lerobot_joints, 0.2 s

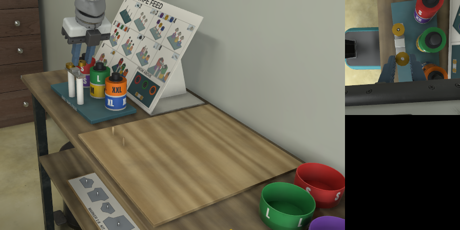R joints 19 22 135 34 37 -142, 400 -35 966, -3 37 -93, 100 6 -1, 26. Torso joints 571. Camera 41 -984 1319, 51 73 -45, 84 -54 7
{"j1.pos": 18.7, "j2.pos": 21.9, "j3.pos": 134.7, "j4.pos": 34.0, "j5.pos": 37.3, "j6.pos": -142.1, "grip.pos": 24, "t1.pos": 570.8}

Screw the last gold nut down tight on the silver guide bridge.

{"j1.pos": 18.0, "j2.pos": 21.9, "j3.pos": 135.3, "j4.pos": 34.3, "j5.pos": 37.2, "j6.pos": -142.8, "grip.pos": 16, "t1.pos": 570.8}
